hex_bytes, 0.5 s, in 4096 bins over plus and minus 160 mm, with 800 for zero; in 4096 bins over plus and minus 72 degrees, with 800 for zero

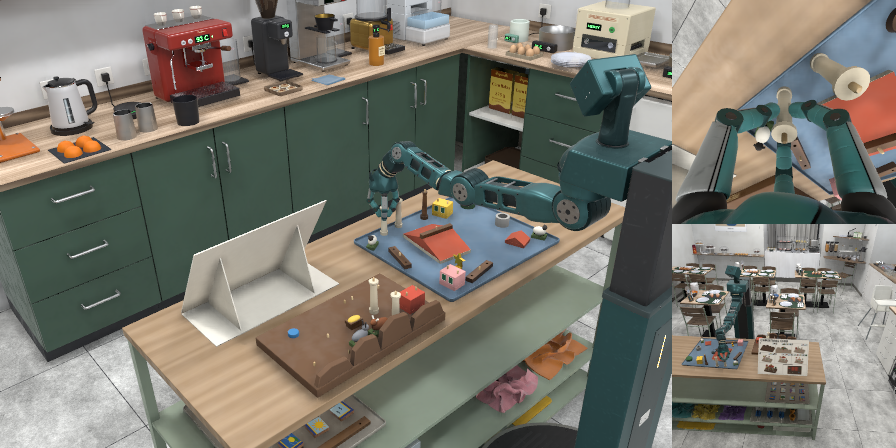R 113 1032 1897, 0 100 0, 86 0 -50, 14, tips 0 -15 152, 13 8 152, -14 8 152. Base. Camera 1111, -2 49 87, 100 4 0

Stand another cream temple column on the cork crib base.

7A57EE4668028007E3FFF800800800800800800800800800800800800
